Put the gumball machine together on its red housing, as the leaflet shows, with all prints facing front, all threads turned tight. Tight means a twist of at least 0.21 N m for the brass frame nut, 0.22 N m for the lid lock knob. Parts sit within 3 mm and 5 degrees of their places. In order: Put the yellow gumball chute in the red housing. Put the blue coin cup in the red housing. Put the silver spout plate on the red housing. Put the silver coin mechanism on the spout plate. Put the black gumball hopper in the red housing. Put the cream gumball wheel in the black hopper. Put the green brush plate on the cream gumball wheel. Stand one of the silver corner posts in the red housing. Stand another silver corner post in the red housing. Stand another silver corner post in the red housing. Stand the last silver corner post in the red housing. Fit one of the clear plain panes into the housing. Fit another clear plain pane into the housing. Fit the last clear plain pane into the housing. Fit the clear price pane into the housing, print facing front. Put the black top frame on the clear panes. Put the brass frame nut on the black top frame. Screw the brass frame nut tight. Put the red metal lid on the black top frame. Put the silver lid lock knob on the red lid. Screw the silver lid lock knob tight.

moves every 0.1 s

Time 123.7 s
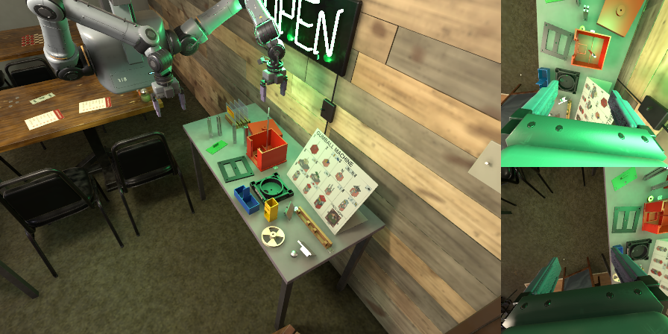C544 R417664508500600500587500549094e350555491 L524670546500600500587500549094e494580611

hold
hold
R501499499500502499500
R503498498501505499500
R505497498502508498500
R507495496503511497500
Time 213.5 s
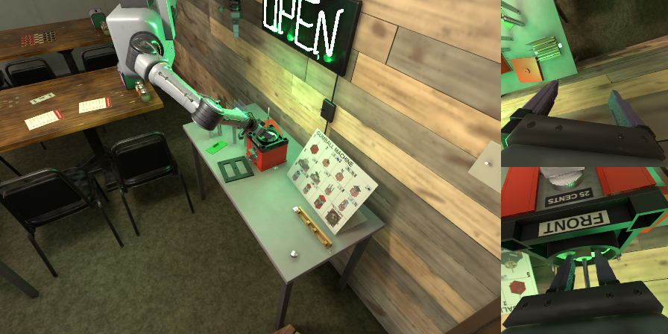C544 R523735561561571535450500587038e460644474 L476659712500600500495500600094e404569715

R493491496
R484482491
R476480487
R468483487500500501497e486488477
R456493491499499502500e485494481
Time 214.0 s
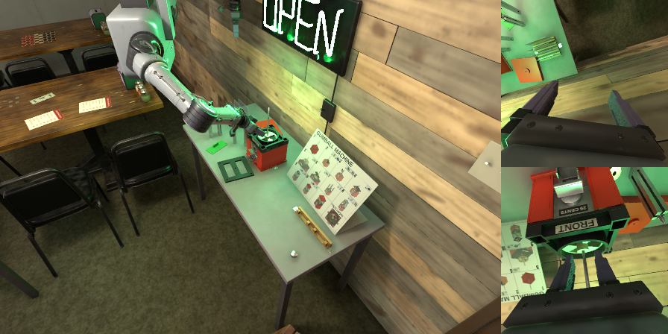C544 R513728557561571535450500587038e455639465 L476659712500600500495500600094e404569715

R447503496499498502500e484502485
R442511504498496503500e488508493
R441515512497495504500e494513501
R443515519496495505497e501516509
R444516523496494506494e504519515
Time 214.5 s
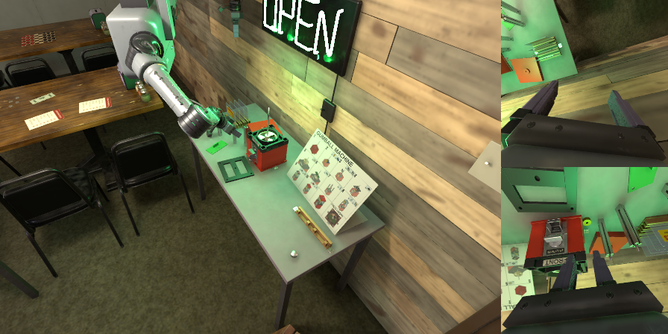C544 R479733562552578536443500582029e450644463 L476659712500600500495500600094e404569715

R446518525496494506500e505523520
R448523525496494506497e506526525
R451529525496494506500e504529529
R455534524496494505500e502530532
R459537523494493506500
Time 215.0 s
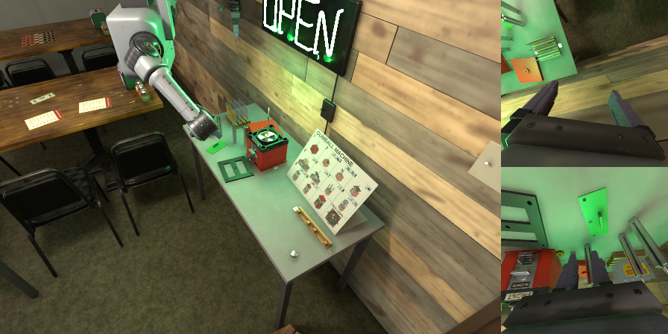C544 R452749576539585534434500575026e453659477 L476658712500600500495500600094e404568715

R466537523493491507500
R480530518494493506500
R492522512496495505500
R498511505e499506508
R500503501
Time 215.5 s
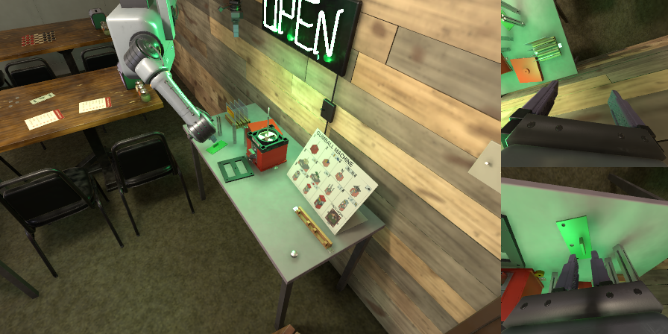C544 R444761583529591531427500568026e450670488 L476659712500600500495500600094e404569715

hold
hold
hold
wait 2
R505512504
R509524507
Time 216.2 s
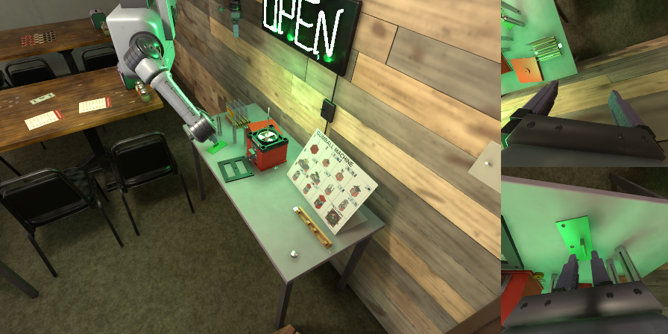C544 R445763583529591531427500568026e450671489 L476659712500600500495500600094e404569715

R509528510
R508525509e499507517
R505515505
hold
hold
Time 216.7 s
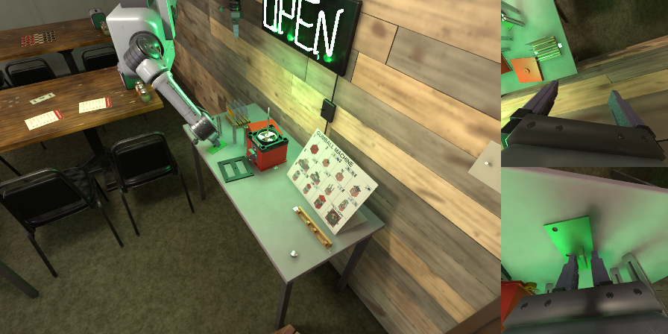C544 R448773587528591531427500568026e449674496 L476659712500600500495500600094e405568715

R499500499500500500474
hold
hold
hold
hold
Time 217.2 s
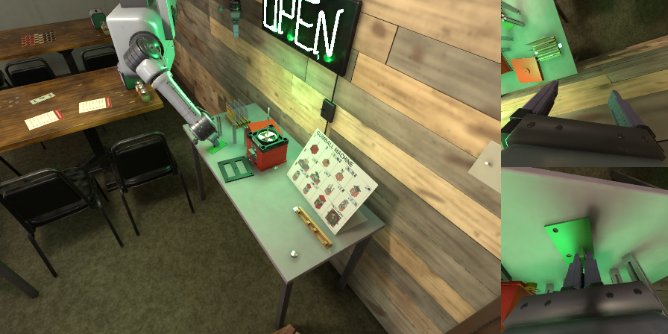C544 R448773587529591531427500568007e449674496 L476659712500600500495500600094e404568715

hold
hold
hold
R500490500500498500500
R500481500500495500500
R499480498500484500500
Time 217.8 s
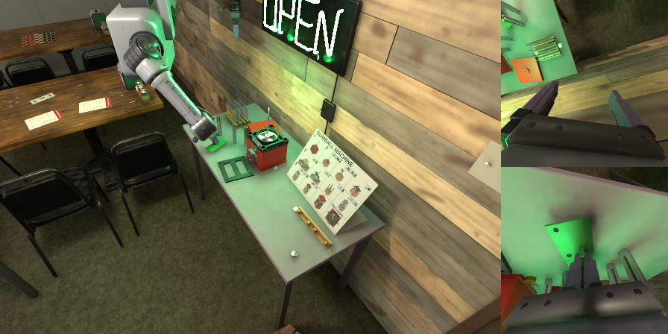C544 R448768587526591533422500563006e450672494 L476659712500600500495500600094e404568715

R498484496500473500500e520477491
R497486495500464500500e525472495
R495488494500459500500e525470498
R494492493500457500500e524471504
R494495493500457500500e523473511
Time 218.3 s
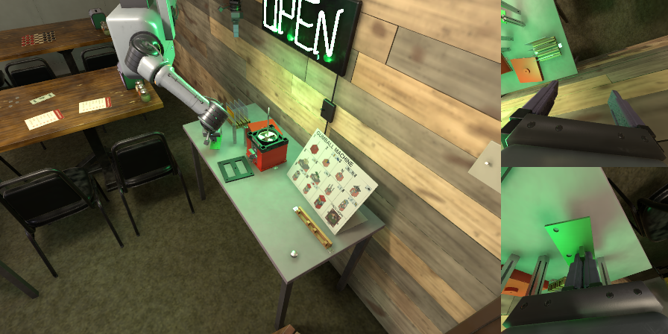C544 R446762583499591542400501495006e462658492 L476659712500600500495500600094e404569715

R495497493499457501500e521477517
R495499492499457501500e514486517
R496500492500457500500e510492519
R496501492500457500500e509495524
R498503492499458500500
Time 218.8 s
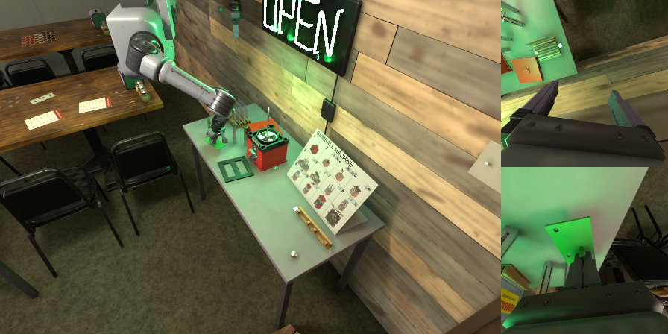C544 R443762579470591530429501429006e470650501 L476659712500600500495500600094e405568715

R498506492499460500500
R499510493500469500500
R500514494500479500500e498508520
R500518496500489500500e493515511
R499520499
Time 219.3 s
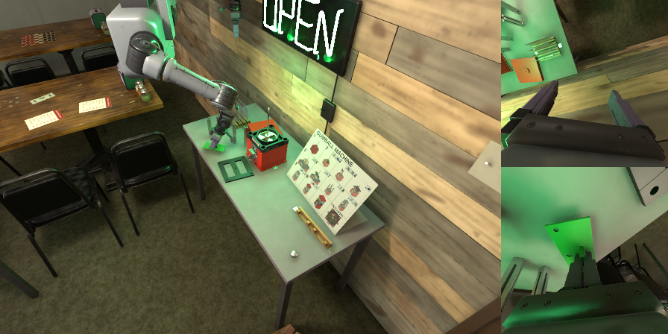C544 R443769576459591511473500404006e471651516 L476659712500600500495500600094e405568715

R500513500
R500504500500500499500
hold
hold
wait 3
R500501500
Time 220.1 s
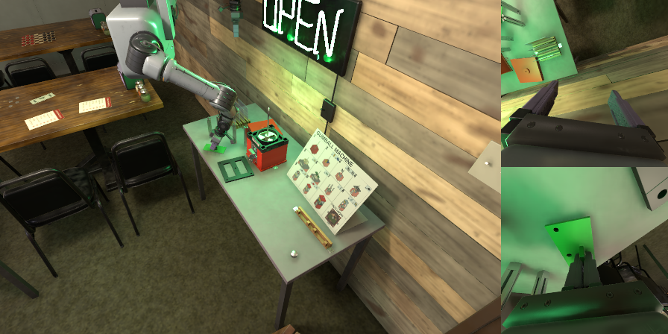C544 R443771576460591511473500404006e470654517 L476659712500600500495500600094e404568715

R500503500
R500505500501500500500
R500505500
R500504500
R501504501
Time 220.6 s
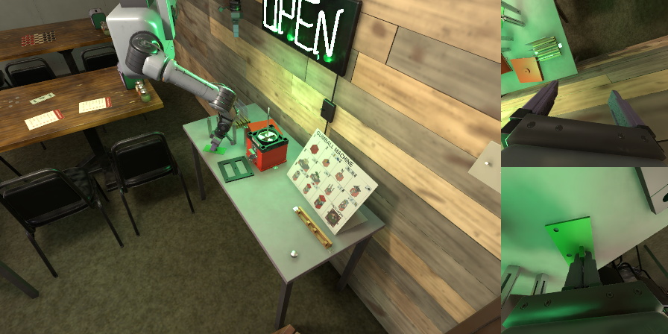C544 R443773576460591512473501404006e470655517 L476659712500600500495500600094e404568715

R500500500
hold
R500500500
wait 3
R501500500500500500511
hold
hold
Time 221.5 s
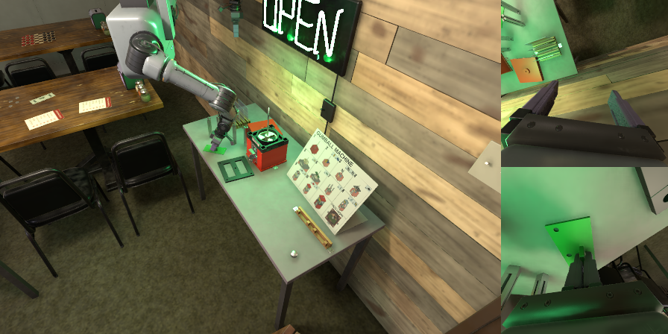C544 R443773576460591512473501404006e470655517 L476659712500600500495500600094e404568715

hold
hold
hold
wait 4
R505489499
R510477498500501500503
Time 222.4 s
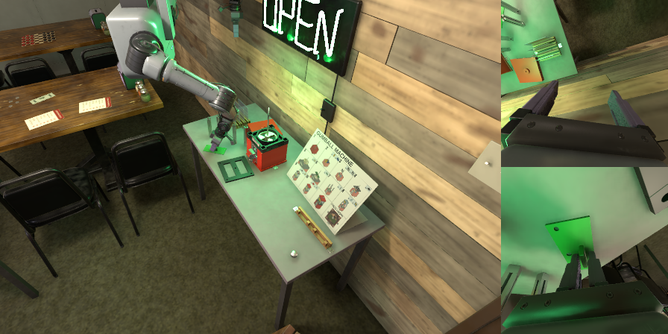C544 R443773576460591512473501404017e470654516 L476659712500600500495500600094e405568715

R512474497500508500500
R510475497500517500513
R506476497500528501500
R505477497500538501525
R501480494501543502500e482500445
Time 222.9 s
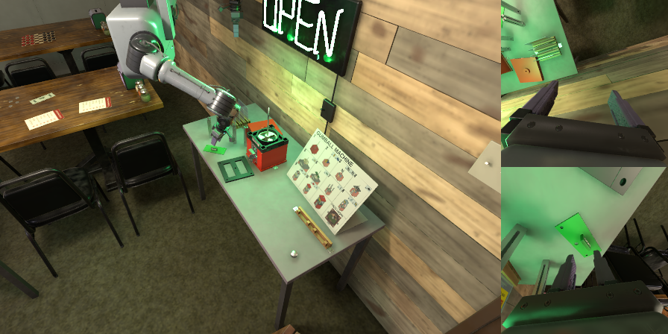C544 R448759575466591525443501418035e469649496 L476658712500600500495500600094e404568715

R497483493501544501512
R492490492501543501500
R489498493502543501500
R489508495502542501500e466519471
R491515497501539500500e469522484
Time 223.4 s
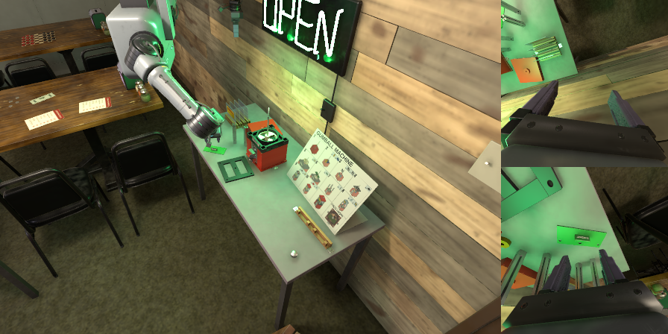C544 R445754570497589545400500495054e453654473 L476659712500600500495500600094e404568715

R496518501501530500500e477522495
R498518503501519500503
R501511502500509499500
R500503501
hold
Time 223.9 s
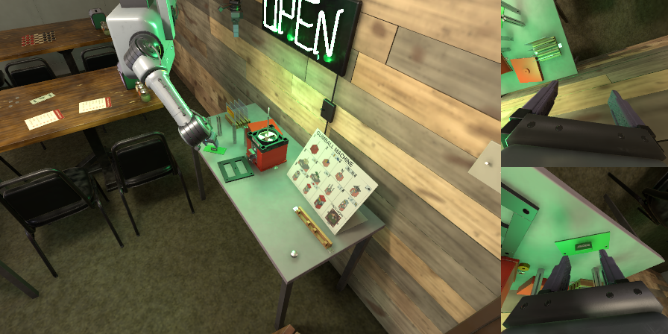C544 R444761571513589543404500527057e446662472 L476658712500600500495500600094e404568715

hold
hold
hold
hold
R503512507
R505524513
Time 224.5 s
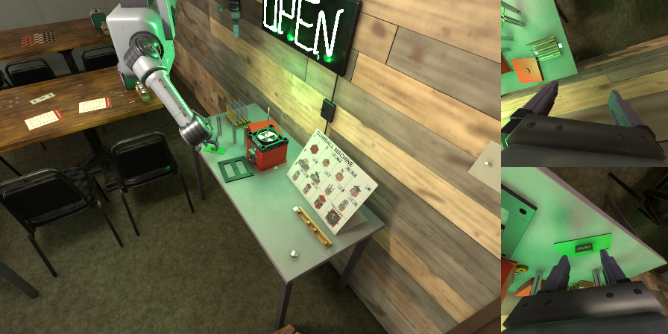C544 R444765573512589543404500527057e446663474 L476659712500600500495500600094e404568715

R504527515
R503524512
R502515506
hold
hold
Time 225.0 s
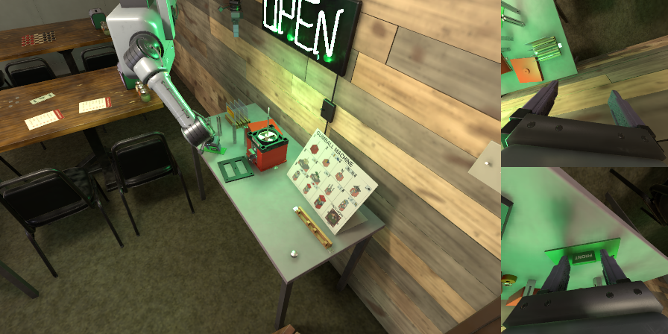C544 R446773577512589543404500527057e446669482 L476658712500600500495500600094e404568715

R499500499500500500460
R499500500501499500460
R500500500500499500460
R501500500500500500500
hold
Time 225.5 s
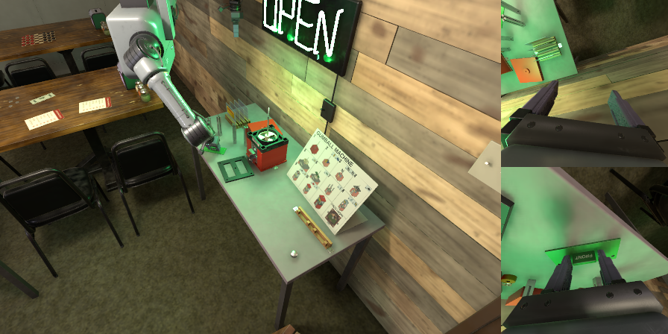C544 R446773577512589544404500526041e446669481 L476659712500600500495500600094e404568715

R499500500500500500460
R499500500500500500490
R500500500500500500490
R500500500500500500490
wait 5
R501490500e505494497
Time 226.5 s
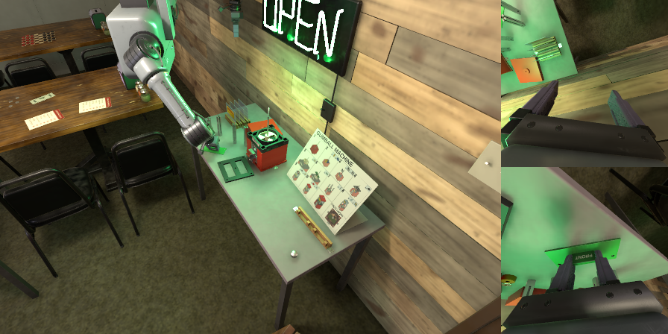C544 R445772577512589544404500526038e446669481 L476659712500600500495500600094e404568715

R503478499500501500500e507488493
R511467497500503500500
R518459496500505501500
R524452494500507501500
R528449494500509500500e510475485
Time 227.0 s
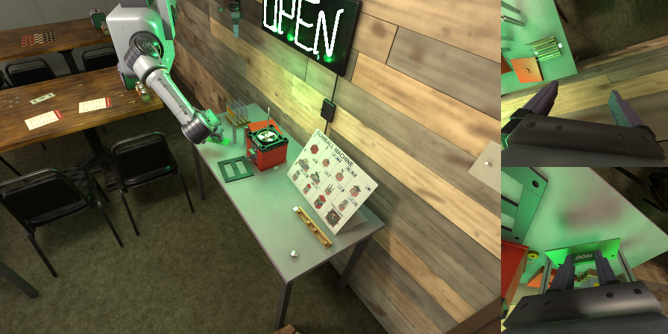C544 R453754575515589543406499534038e449660474 L476659712500600500495500600094e405568715

R531449494500510500500e512474489
R533450494500511500500e512475492
R534451493500512500500e513475495
R534452492499512500500
R534451492499513500500
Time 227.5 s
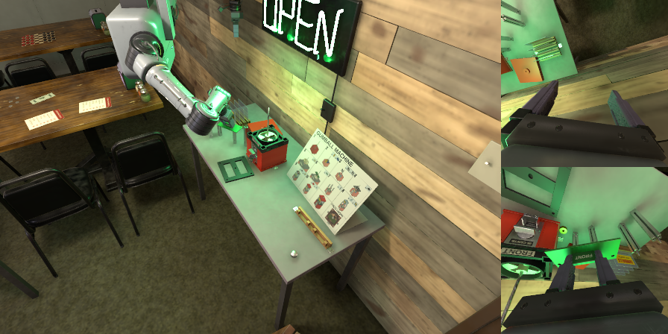C544 R472723571525589538416500555038e456646469 L476659712500600500495500600094e404569715

R533450493500514500500
R531449493500513500500e517469505
R530449493500513500500e517466506
R532450492500513501500
R536453490499513501500
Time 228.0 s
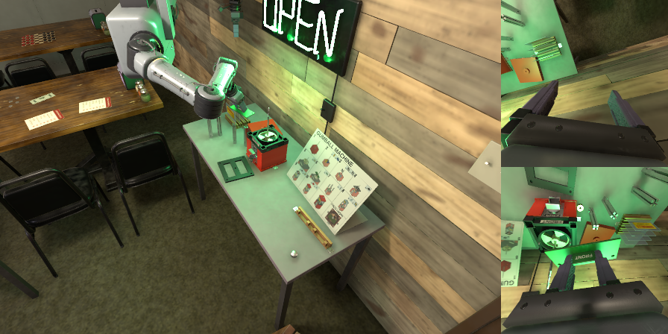C544 R490695566534589531433499574038e463629470 L476659712500600500495500600094e405568715

R543461488499513500500
R548470487500512500500e506473503
R549483487500511500500e505476501
R546494488500510499500e504488504
R532505492500506500500e502500502
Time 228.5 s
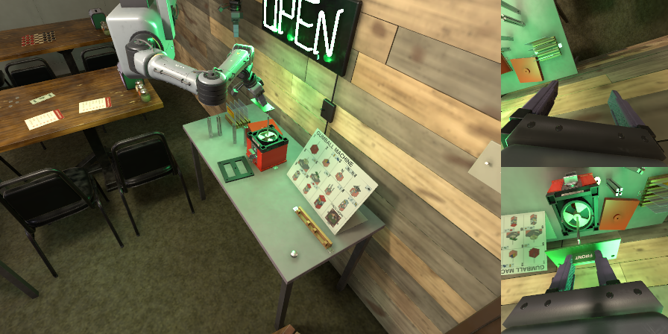C544 R515685559539589523449500586038e467617472 L476659712500600500495500600094e405568715

R517510495500503500500e501504502
R506508498
hold
hold
hold
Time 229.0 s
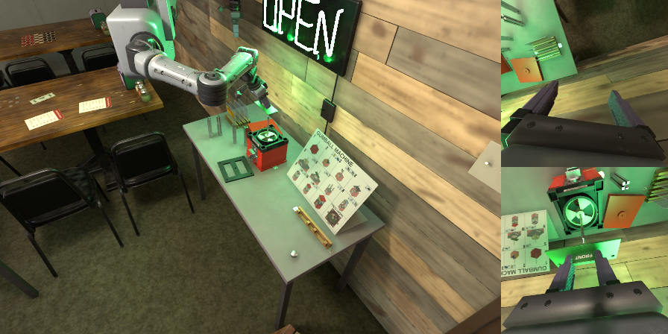C544 R517687558540589523451500587038e467618473 L476658712500600500495500600094e404569715

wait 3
R500501500
R500504500
R500505500
R500505500
R500505500
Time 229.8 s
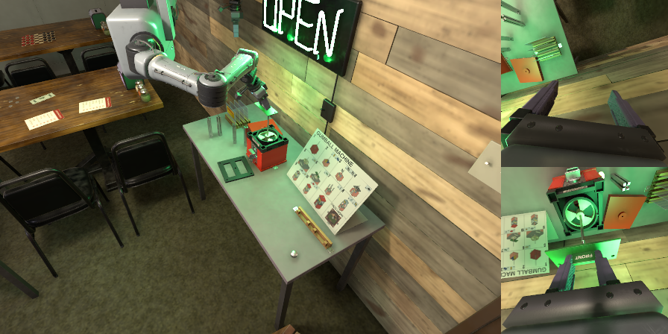C544 R517689558540589523451500587038e467619473 L476659712500600500495500600094e404569715

R500506500
R500506500
R500505500
R500505500
R500505500
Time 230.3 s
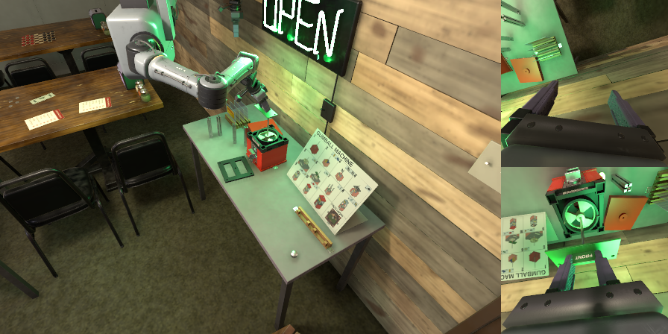C544 R517692558539589523451500587038e467621473 L476659712500600500495500600094e404569715

R500505500
R500505500
R500506500
R500506500
R500505500
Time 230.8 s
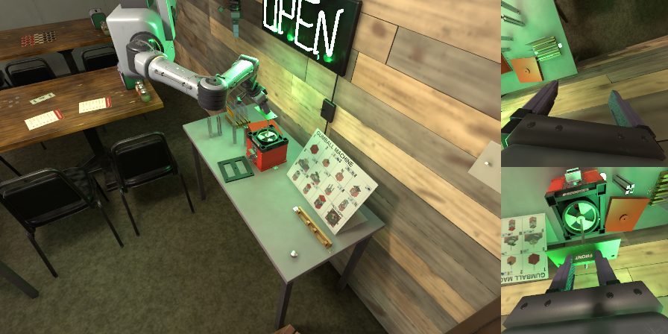C544 R517695558540589523451500587038e467623473 L476659712500600500495500600094e404569715

R500505500
R500506500
R499506500
R500505500
R500505500
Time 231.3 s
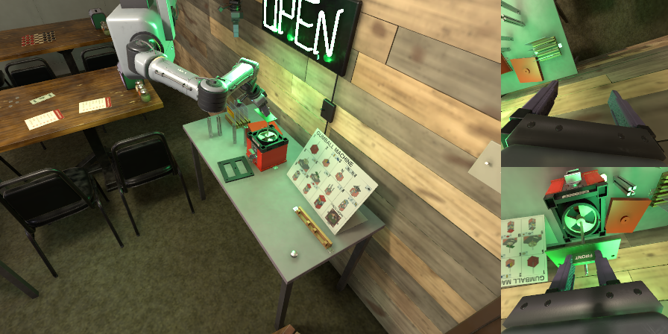C544 R517698558540589523451500587038e466625473 L476659712500600500495500600094e404569715

R500505500
R500505500
R500505500
R500505500
R500505500
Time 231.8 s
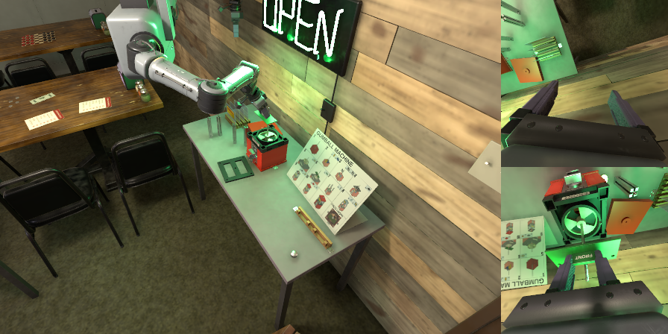C544 R517701558539589523451500587038e466626473 L476659712500600500495500600094e404569715

R500505500
R500504500
hold
hold
hold
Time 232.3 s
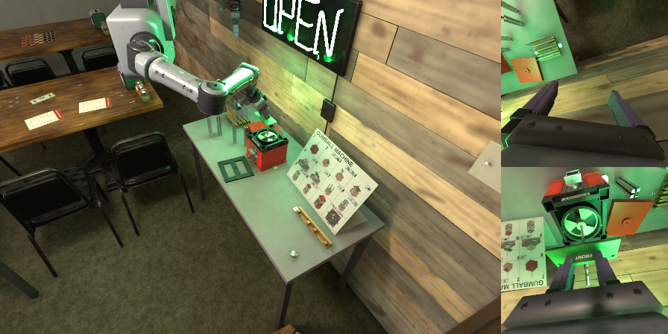C544 R517703558540589523451500587038e466627473 L476659712500600500495500600094e404569715

R500509500
R500518500e499506502
R500528500e498510501
R500536500e497516502
R499540500e496520503
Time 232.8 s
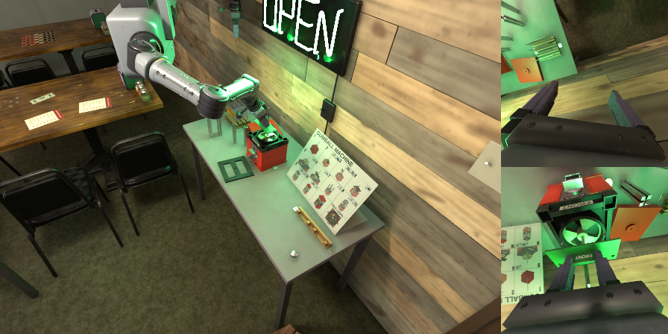C544 R517717558539589522451500587038e465632475 L476659712500600500495500600094e405568715

R500538499e496519504
R500532500e497515504
R499524500e498511503
R500515500
R500510500
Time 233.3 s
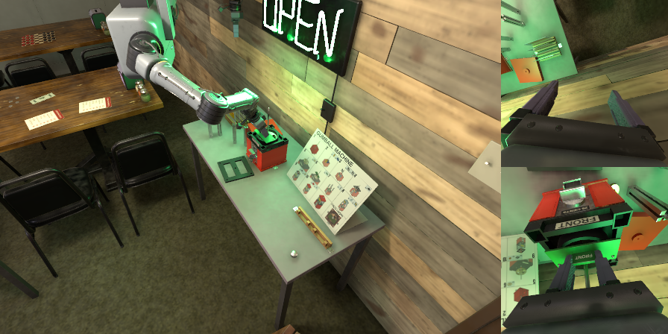C544 R517731558540589523451500587038e464640477 L476659712500600500495500600094e405568715

R500505499
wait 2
R499501499500500500510
hold
R499500500
hold
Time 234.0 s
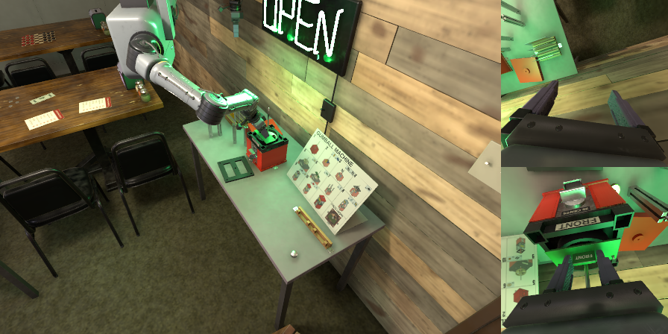C544 R517731558540589523450500587044e464640477 L476659712500600500495500600094e404568715

R500500500
hold
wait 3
R496489497
R491480496
R487479499499500501500
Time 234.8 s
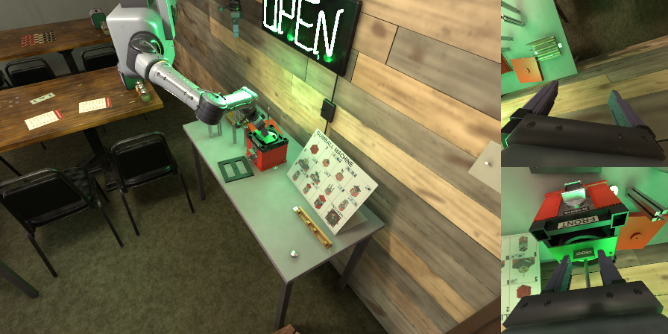C544 R516728557540589523451500587048e463638474 L476658712500600500495500600094e404568715

R484484508499500503497
R478490525497500506500e516495523
R471495537494500510500
R470500540491500515500
R471505537488500519494e525499567
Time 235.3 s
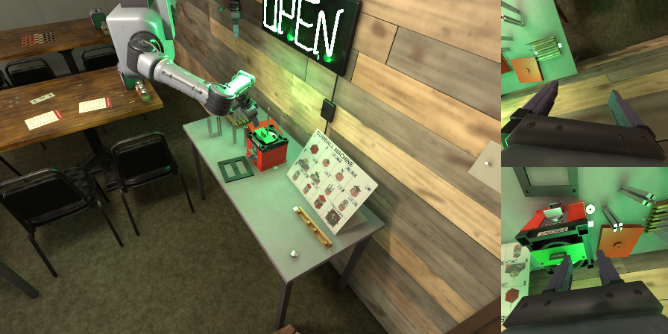C544 R502722571526595515450499587045e472637490 L476659712500600500495500600094e405568715

R474512537488500520500e522491573
R478518538490500517500e516488573
R485520528493500511500e506497554
R492519516496500505500e499505530
R496512506499500502500
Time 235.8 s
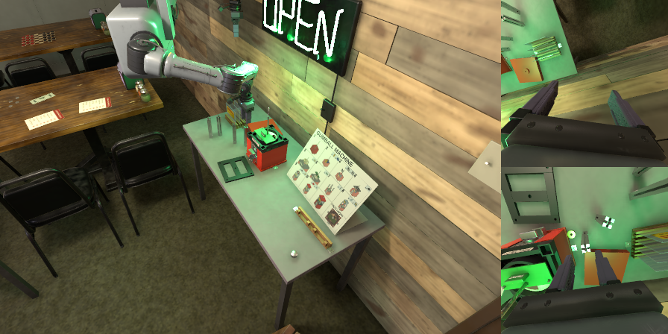C544 R492731587501600500451500587039e478635521 L476658712500600500495500600094e405568715

hold
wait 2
R500500500
hold
hold
R500508500500499500500
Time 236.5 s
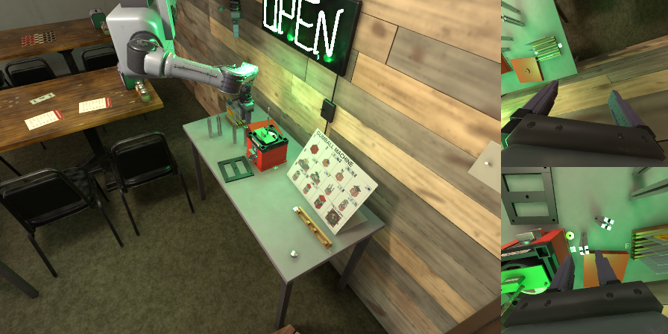C544 R492732587500600500450500587039e478636521 L476659712500600500495500600094e405568715

R500517499
R499524500
R500527500
R500524500
R500518499
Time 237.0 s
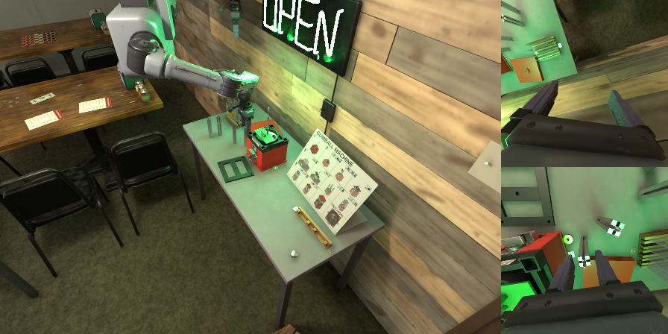C544 R492743587500600500450500586039e476642524 L476659712500600500495500600094e405568715

R500510499
R500503500
hold
R500500500500500500460
R500500500
hold
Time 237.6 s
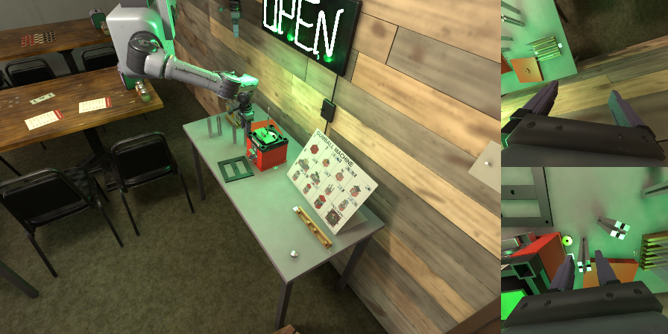C544 R492747587500600500450500586032e475644524 L476659712500600500495500600094e405568715

hold
hold
hold
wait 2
R500489500
R501476501500498500500e506485496
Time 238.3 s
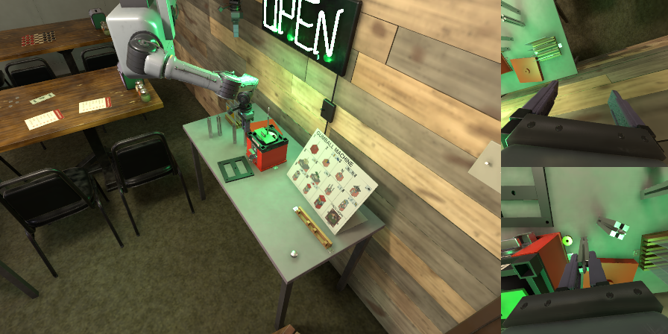C544 R492746587500600500450500586019e476643523 L476659712500600500495500600094e405568715

R507462503500489500500e510473499
R512452504500479500500
R518447502500471500500
R523448499500466500500e509455501
R527450495499463500500e507444504
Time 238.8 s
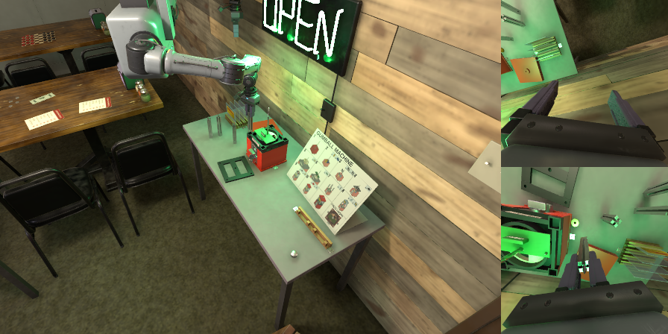C544 R498723588500600501423500563019e481624522 L476659712500600500495500600094e404568715

R529452492499462500500e504442504
R534456489500463500500e500453501
R538463486500464500500e498466501
R541475478500467500500e498478500
R543484471500472500500e499489497
